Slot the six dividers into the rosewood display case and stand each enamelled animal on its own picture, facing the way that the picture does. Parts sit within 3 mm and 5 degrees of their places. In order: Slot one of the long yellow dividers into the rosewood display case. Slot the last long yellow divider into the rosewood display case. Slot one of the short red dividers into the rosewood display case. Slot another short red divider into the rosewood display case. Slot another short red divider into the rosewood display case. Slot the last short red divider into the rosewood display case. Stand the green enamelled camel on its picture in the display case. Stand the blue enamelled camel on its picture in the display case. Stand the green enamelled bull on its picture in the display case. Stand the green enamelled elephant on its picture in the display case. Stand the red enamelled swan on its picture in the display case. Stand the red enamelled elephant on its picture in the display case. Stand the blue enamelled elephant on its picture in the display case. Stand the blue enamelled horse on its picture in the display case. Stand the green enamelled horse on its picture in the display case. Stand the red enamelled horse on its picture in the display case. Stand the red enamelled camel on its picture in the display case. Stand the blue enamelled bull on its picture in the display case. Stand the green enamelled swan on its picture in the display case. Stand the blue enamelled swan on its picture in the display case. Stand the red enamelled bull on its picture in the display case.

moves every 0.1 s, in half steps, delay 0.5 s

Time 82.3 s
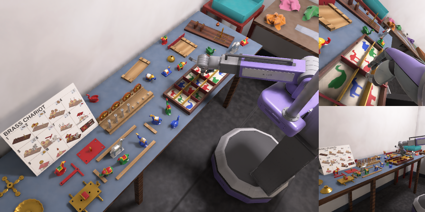C555 R591831550497600500564502577017t514531622i523563623m506564623r492531578l482532570e602777520

R440482630503432500500
R439492631502432501500
R439498631503432502500
R439498631503432502500
R441498632503430502500
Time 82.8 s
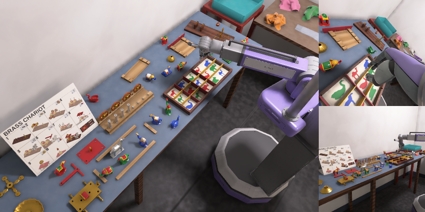C555 R582808570499600498532502595017t514531622i523563623m506564623r492531578l482532570e600757534

R441498632503430502500
R441498628502432504500
R443498622502436504500
R449500614502442504500
R458506598502452504500
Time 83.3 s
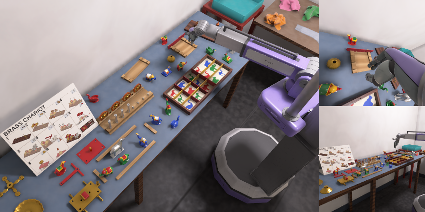C555 R566807603501600498473502596017t514531622i523563623m506564623r492531578l482532570e597756564

R470516572502464504500
R486530539502480501500
R496536512502492501500
R502526501
R503512500
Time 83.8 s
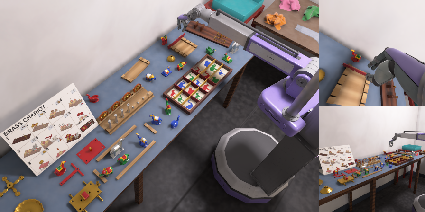C555 R552808632501600499429501570017t514531622i523563623m506564623r492531578l482532570e593757598

R503502502
hold
hold
hold
R503510500
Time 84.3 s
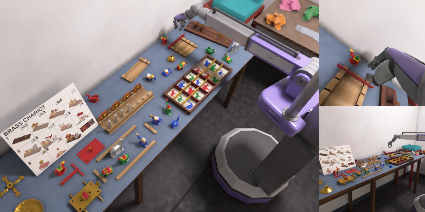C555 R550815637500600500423500563017t514531622i523563623m506564623r492531578l482532570e591763604

R502524501
R502550501
R503570502
R504580501
R503578500
R503562500
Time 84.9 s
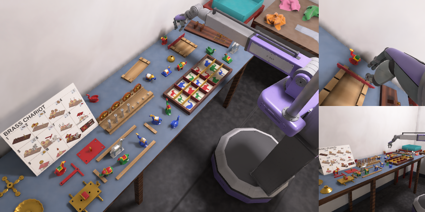C555 R550817637500600500423500563017t514531622i523563623m506564623r492531578l482532570e591766604

R503546500
R504528498
R501510498
R501500498
hold
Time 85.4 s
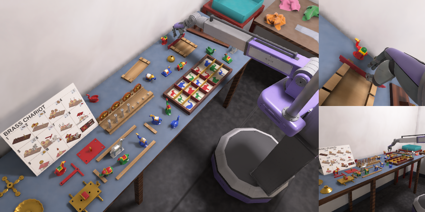C555 R550835637500600500423500563017t514531622i523563623m506564623r492531578l482532570e591779605

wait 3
R503500500t501503500i500497500m500498500
R504504498t501506500i500494499m500495500
Rt500506500m500495500
Rt500506500i500496499m500495500
Rt500505500i500496499m500495500
Rt500505500m500495500
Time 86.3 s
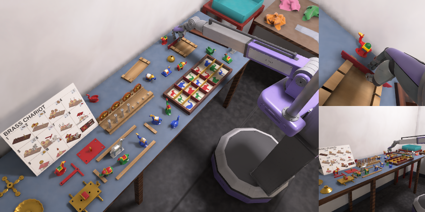C555 R550840637500600500423500563017t514531622i523563623m506564623r492531578l482532570e591785605

Rt500505500m500495500
Rt501506497i500499500m500498499r500500499
Rt502513493i499496498m499494496r500499497l501500498
Rt503520489i498492497m499491494r500499496l501499496
Ri498491497m499490494r500499496l502499496
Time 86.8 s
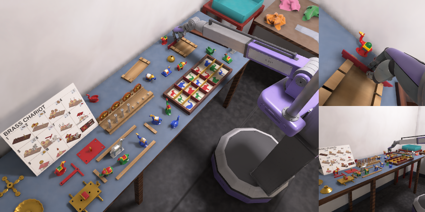C555 R550841637500600500423500563001t515539623i523556621m506556623r492531578l482532570e591786605

Rr500499496l502499496
Rr500499496l501499496
Rr500499496l501499496
Rr500499496l501499496
Rl501499502
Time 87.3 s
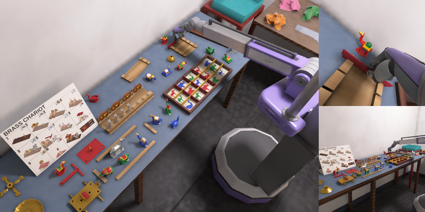C555 R550841637500600500423500563000t515542621i523555621m507555622r492530576l483531567e591786605

Rl501500503
hold
hold
hold
hold
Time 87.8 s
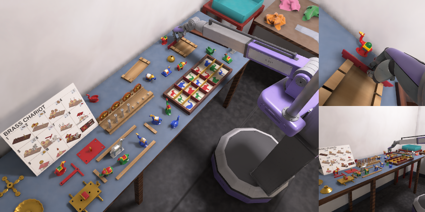C555 R550841637500600500423500563000t515542621i523555621m507555622r492529571l484529562e591786605

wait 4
R501482498
R501464498
R503436500
R503414500500502500500
R509388491500506500500
R518374479499514502500
R545386449500532503500
R569414419502552501500
R585446396502566501500
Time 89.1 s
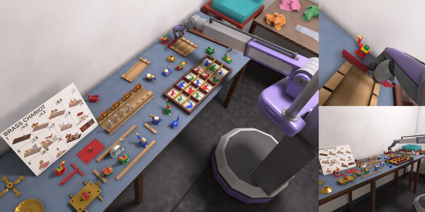C555 R550835637500600500423500563000t515542621i523555621m507555622r492529571l484529562e591780604

R591472388500574500500
R595488384501576498500
R594496385501576498500
R596500385501576498500
R596500385501576498500
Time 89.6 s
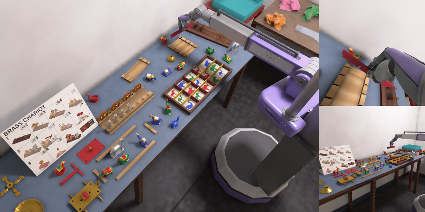C555 R559807625499600501442499582000t515542621i523555621m507555622r492529571l484529562e599756583

R596500382500576497500
R594502385500576497500
R589508392500572497500
R580520405500562497500
R554550436498542496500
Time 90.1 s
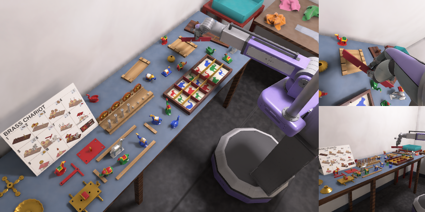C555 R583805596498600503505498600000t515542621i523555621m507555622r492529571l484530562e608755550

R529578467498524496500
R511586488
R505578496
R503564500
R503554500
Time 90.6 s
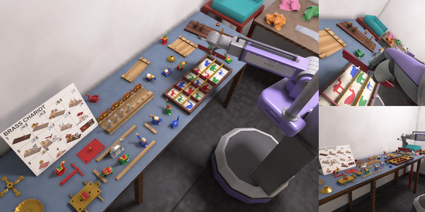C555 R604807570500600504560496580000t515542621i523555621m507555622r492529571l484530562e614759532

R500534500
R502516501
R503504500
R503500500
hold
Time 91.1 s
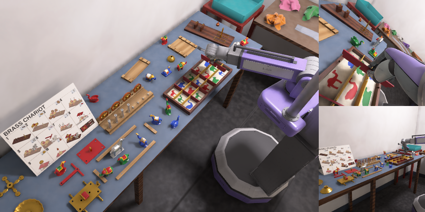C555 R606827567502600503565496576000t515542621i523555621m507555622r492529571l484530562e613774532

hold
R503498500500498503500
R504500498502496504500
R507504498
R504506498
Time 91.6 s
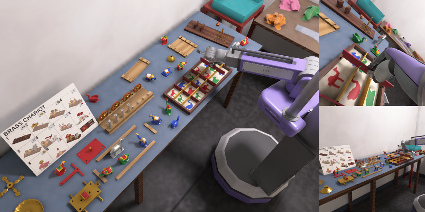C555 R606830567502600503565496576000t515542621i523555621m507555622r492529571l484530562e613776532

R502508501498500499500
R502510501
R502512501498500499500
R502510501498500499500
R502510501
R502510501
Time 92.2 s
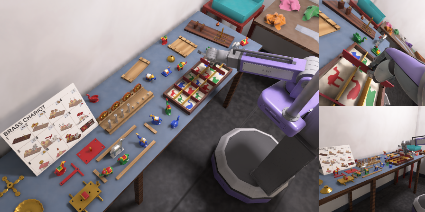C555 R607831567501600504563497577000t515542621i523555621m507555622r492529571l484530562e614777531

R502510501
R502510501
R503510500
R500508500
hold
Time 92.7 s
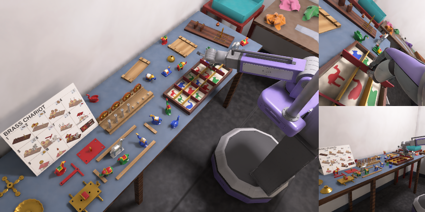C555 R607835567502600503563497577000t515542621i523555621m507555622r492529571l484530562e613780532

R499504502
R502506501
R503508500500500503500
R503510500502500504500
R503510500
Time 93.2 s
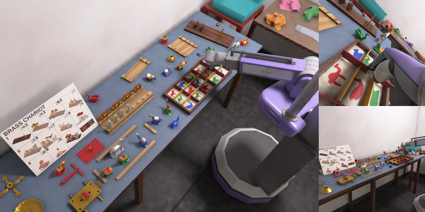C555 R606837567502600503563497577000t515542621i523555621m507555622r492529571l484530562e613782532

R503510500502500501500
R503506500
hold
hold
Rt501510496i499495499m499495498r500500499l499500501
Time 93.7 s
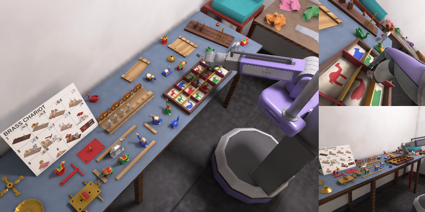C555 R607839567500600504563497577000t515542621i523555621m507555622r492529571l484530562e614784531

Rt500501500i500499500m500499500r500500499l500500501
Rt500499500i500501500m500501500r500500499l501500500
Rr499500500l501500500
Rt500500499i500501500m500501499r499500500
Rt500499499i500501500r501500500
Rt500496500i500505501m500505500r501500500
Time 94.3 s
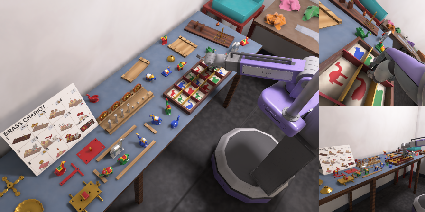C555 R607841567500600504563497577000t515541622i523555621m506555623r492529571l483529563e614784531

Rt500492500i500507501m500507500r500501502l500500502
Rt500493501i500505501m500505501r499501503l499502505
Rm500503501r499501503l499502505
Rr499501503
R502490501t500497500i500503500m500503500r500501502l500501503
R502476501t500494500i500506500m500506500r500501502
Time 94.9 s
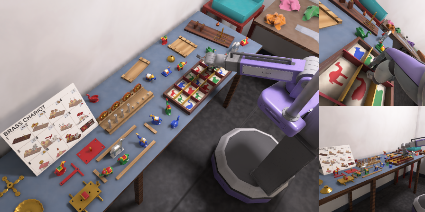C555 R607841567500600504563497577004t515539621i523558622m507558622r493529572l484529562e614785531

R503450500t500491500i500509500m500509500l500501502
R503424500l500501502
R495400494500494500500
R482382484500482500500l500501502
R455388463498460499500
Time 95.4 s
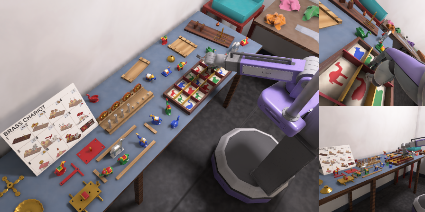C555 R607840567500600504563497577019t515530622i523565623m507565623r491531577l483531568e614783531

R428416435498434496500
R409448414496416495500
R399474401496406495500
R395490396498402496500
R397496393499402494500
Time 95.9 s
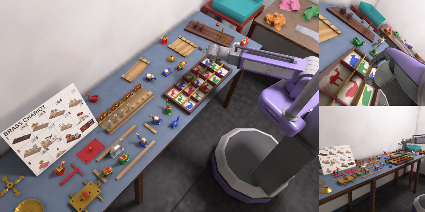C555 R604817565500600504557497582035t515523622i523573623m507573623r491531579l482532570e614763527

R400498393501404496500
R400500390500406497500
R402500387500406497500
R406498387502406497500
R409498384502404497500
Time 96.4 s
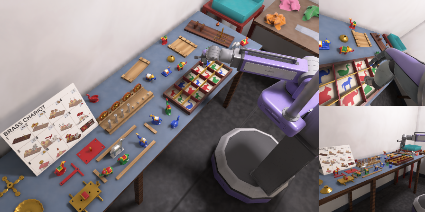C555 R580807542503600503486498599035t515522622i523573623m507573623r491531579l482532570e611757507

R410498382501406498500
R415498386503408500500
R423498395502414501500
R437502407502426501500
R449508423502440501500
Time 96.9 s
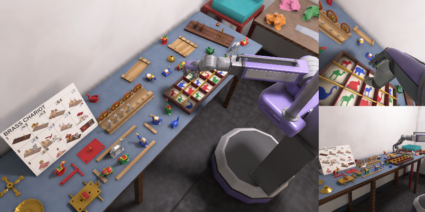C555 R558807517505600507423499564035t515522622i523573623m507573623r491531579l482532570e605757497

R466518445500456503500
R483534473499476502500
R494538491
R500526500
R502510501
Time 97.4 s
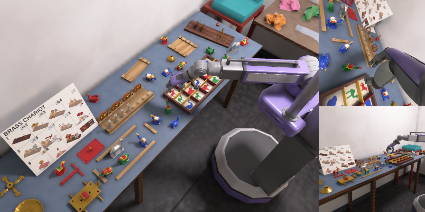C555 R538808491500599513400501495035t515522622i523573623m507573623r491531579l482532570e591757489

hold
hold
hold
R503508500500498500500
R502522501500494500500
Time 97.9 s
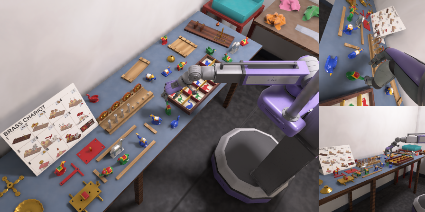C555 R533815483497599513403500475035t515522622i523573623m507573623r491531579l482532570e586763487

R503542502500492500500
R503560502500492500500
R503572502
R502570501
R502558501
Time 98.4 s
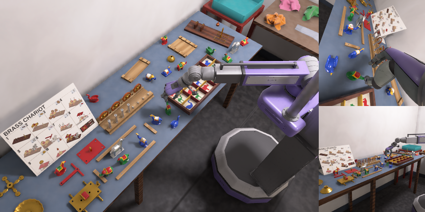C555 R533817483496599513404500473035t515522622i523573623m507573623r491531579l482532570e586765488

R503542500
R503524500
R502510501
hold
R502498501
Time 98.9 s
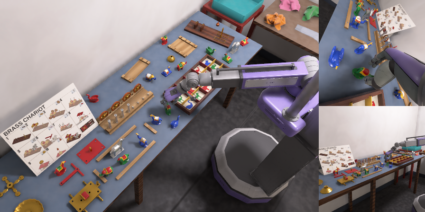C555 R533833484496599513405500470035t515522622i523573623m507573623r491531579l482532570e585778489

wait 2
R500502500t500504500i500496500m500496500
R499506502t500505500i500494500m500495500
Rt500505500i500494500m500495500
Rt500504500i500494500m500495500
Rt500504500i500494500m500495500
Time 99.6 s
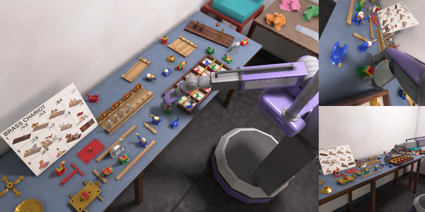C555 R533837484496599513405500470035t515522622i523573623m507573623r491531579l482532570e585781489

Rt500504500i500494499m500495500
Rt500499500i500499500m500494500
Rt500503499i500498500m500498499
Rt501511497i499495499m499496498r500499497l500499498
Rt502519494i499492498m499494497r500499496l501499496
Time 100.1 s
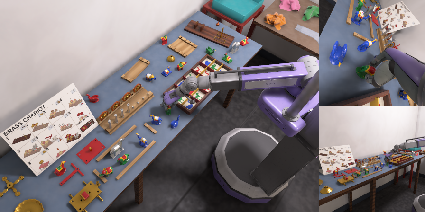C555 R533838484496599513405500470021t515529622i523564623m507565623r491531579l482532570e585782489

Rt502519493i499491498m499492496r500499496
Rt502519493i499490497m500491496r500499496l502500496
Rr500499496l502500496
Rt502517494i498489497r500499496l501499496
Rr500499496l501499496
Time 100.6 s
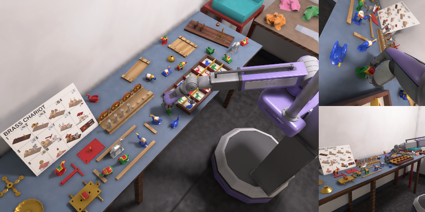C555 R533838484496599513405500470018t515530622i524562623m506563623r492531577l482532568e585782489

Rl501499500
hold
hold
Rl501499502
hold
hold
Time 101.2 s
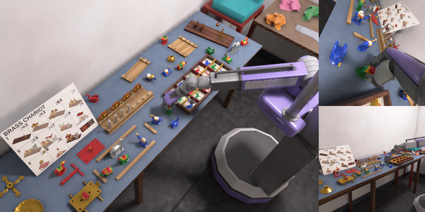C555 R533838484496599513405500470017t515531622i524562623m507563623r492529571l484530562e585782489

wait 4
R502482501
R502466501
R502446501
R502432501
R502416501
R503404502500502500500
R517392515499520502500
R532390531500544503500
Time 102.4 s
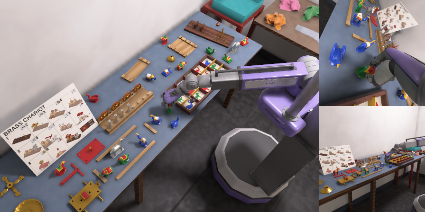C555 R533834484496599513405500470017t515531622i524562623m507563623r492529571l484529562e585780489

R551412549500572503500
R561444562500590503500
R565472567500594503500
R558490562503588502500
R548510553503574502500
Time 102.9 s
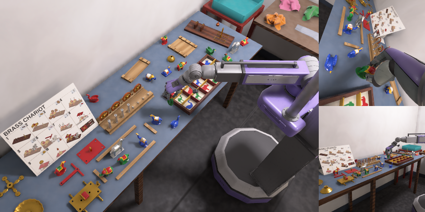C555 R536808487497599513401499483017t515531622i524562623m507563623r492529571l484529562e589757488

R536526539503554500500
R521540523503530500500
R509548509
R503550502
R502542501500500500500
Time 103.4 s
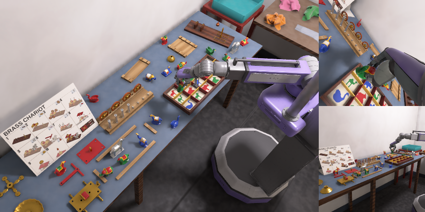C555 R550801501504599512416497554017t515531622i524562623m507563623r492529571l484529562e599752484

R502530501
R502514501
hold
hold
hold
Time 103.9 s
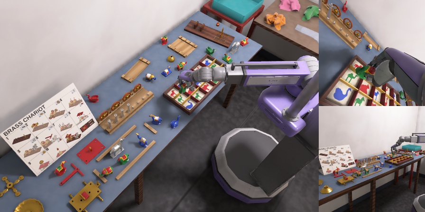C555 R553812504506599513424497564017t515531622i524562623m507563623r492529571l484529562e599762484

R502510501
R502526501
R502550501
R500568500
R500572500
R502566501
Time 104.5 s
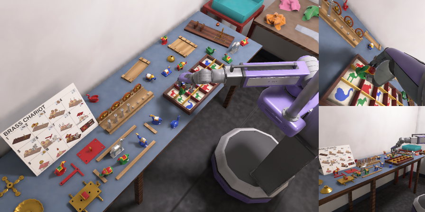C555 R552814504506599513424497564017t515531622i524562623m507563623r492529571l484529562e598763484

R503550502
R502534501
R502518501
R503508500
hold
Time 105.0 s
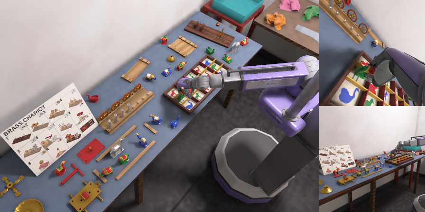C555 R552829504506599513424497564017t515531622i524562623m507563623r492529571l484529562e598777484

hold
hold
R502500501498502499500t501509497i499495498m500495498r500500499l499500501
Rt501500500i501500500m500501500r500500499l500500499
Rt500499500i500501500r499500500l501500500
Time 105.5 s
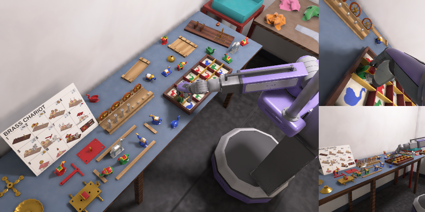C555 R552836504506599513424497564017t515531622i524562623m507563623r492529571l484529562e598781484

Rr500500501l501500500
Rt500499500i499500500m500501500r500500501
R503498500t500499500i500501500r500500499
Rt500496500i500504500m500504500r500500499
hold
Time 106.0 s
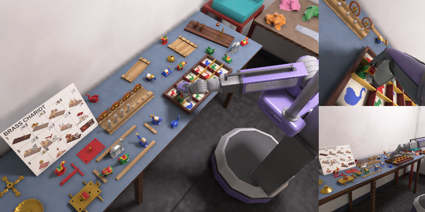C555 R552836504507599512424498565020t515529622i524564623m507565623r492529571l484529562e597781484

Rt500498500l500500501
Rr500501502l500500502
Ri500501500r500501503l499502506
R500490500r499502505l499502505
R502476501m499501500r499501503
R503456500r500501502l500501502
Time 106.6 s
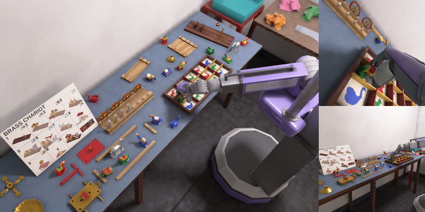C555 R553836504507599512424498565027t515526622i524568623m507568623r492529572l484529562e598781484

R503440500l500501502
R500420500500498500500l500501502
R500406500l500501502
R486404478502484501500l500501502
R459418441504462498500
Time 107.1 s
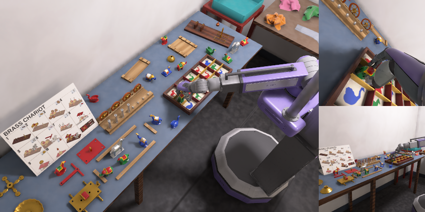C555 R553832504507599512424497565029t515526622i524569623m506570623r491531577l483531567e598777484

R435444406506442495500
R421474388506430495500
R418494381507424498500
R415500379508420499500
R416500377508420499500
